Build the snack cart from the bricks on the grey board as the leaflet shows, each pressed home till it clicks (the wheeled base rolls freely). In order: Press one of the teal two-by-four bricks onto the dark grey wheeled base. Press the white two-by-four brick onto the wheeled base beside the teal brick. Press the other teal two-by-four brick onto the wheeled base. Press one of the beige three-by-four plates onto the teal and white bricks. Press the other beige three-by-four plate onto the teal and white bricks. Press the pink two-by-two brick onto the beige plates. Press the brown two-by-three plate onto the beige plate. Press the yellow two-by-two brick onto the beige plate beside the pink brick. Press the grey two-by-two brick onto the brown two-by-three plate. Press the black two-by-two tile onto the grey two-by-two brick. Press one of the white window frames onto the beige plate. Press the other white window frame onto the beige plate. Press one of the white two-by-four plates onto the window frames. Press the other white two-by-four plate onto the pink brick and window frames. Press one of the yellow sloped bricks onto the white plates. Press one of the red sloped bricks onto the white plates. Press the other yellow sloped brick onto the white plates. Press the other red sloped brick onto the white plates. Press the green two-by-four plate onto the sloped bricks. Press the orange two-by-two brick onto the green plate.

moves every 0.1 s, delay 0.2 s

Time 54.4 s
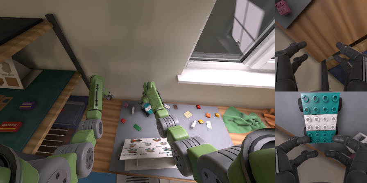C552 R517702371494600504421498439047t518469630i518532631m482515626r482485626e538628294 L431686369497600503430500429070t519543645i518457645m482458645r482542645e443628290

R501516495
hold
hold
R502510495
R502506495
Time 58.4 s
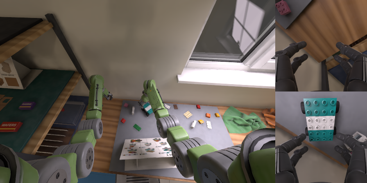C552 R517698371495600503421497439070t519457645i518543645m482543645r482457645e538628294 L431686368497600503430500429070t519543645i518457645m482458645r482542645e443628290

R539474488500463499500
R539476488499458498500
R538481489499457498500
R538487489500458498500
R540494489500458498500
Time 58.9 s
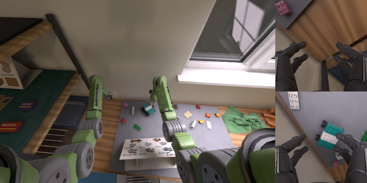C552 R534686366496600501461499408070t519457645i518543645m482543645r482457645e544628289 L431686368497600503430500429070t519543645i518457645m482458645r482542645e443628290

R542503488501458498500
R545513487501461498500
R549522484501468498500
R553527484501477499500
R556528485500489499500
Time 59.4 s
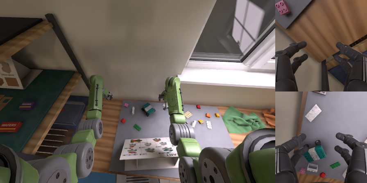C552 R556685361499600500534500406070t519457645i518543645m482543645r482457645e552627283 L431686368497600503430500429070t519543645i518457645m482458645r482542645e443628290

R559527488500497499500
R560525491
R559522494
R556520495
R549517496
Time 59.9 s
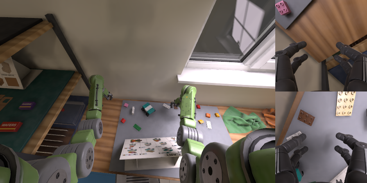C552 R586699354499600500553500415070t519457645i518543645m482543645r482457645e561629281 L431686368497600503430500429070t519543645i518457645m482458645r482542645e443628290

R538512496
R526508498
R516505498
R508502499
hold
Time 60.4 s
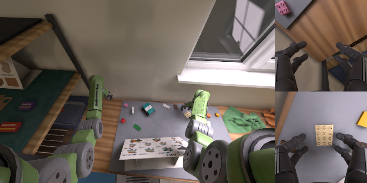C552 R609708353499600500553500415070t519457645i518543645m482543645r482457645e572627287 L430686368497600503430500429070t519543645i518457645m482458645r482542645e442628290

R500499499
hold
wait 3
R498498499
hold
hold
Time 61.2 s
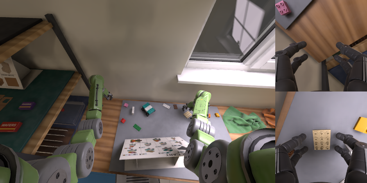C552 R611709353500600500553500415070t519457645i518543645m482543645r482457645e573626288 L431686368497600503430500429070t519543645i518457645m482458645r482542645e443628290

hold
R499500498t500504495i500495494m500495494r500505494
R499501498t500508490i500490487m500490487r500510487
R499501498t500512486i500489486m500489486r500511486
Rt500510490i500490491m500490491r500510491
R499501498i500497497m500497497r500503497
